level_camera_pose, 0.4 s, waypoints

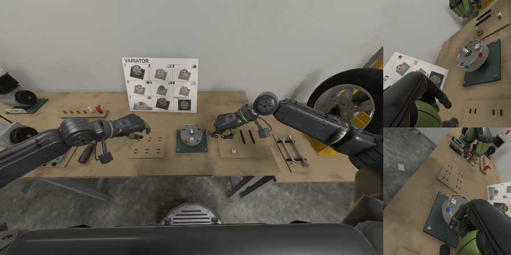R 125 463 310, -3 100 1, -100 -3 8, 12, tips 17 28 106, 17 66 108, 6 43 74, -10 41 66, -22 39 59. L -202 444 315, 8 95 30, -80 24 -56, 8, tips 15 -31 124, 15 -63 125, 6 -44 74, -10 -40 66, -21 -39 60. Base. Head -1 51. Camera 1353, 0 78 62, 100 0 0
R531616328497600501400497508012t500500500i500500500m500500500r500500500l500500500 L449611329508595530420524444008t500500500i500500500m500500500r500500500l500500500 B500500500 E500500

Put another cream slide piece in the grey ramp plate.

R551632325500600500401500514012i500501500l501500499 L450611329508595530420524444008i500499501
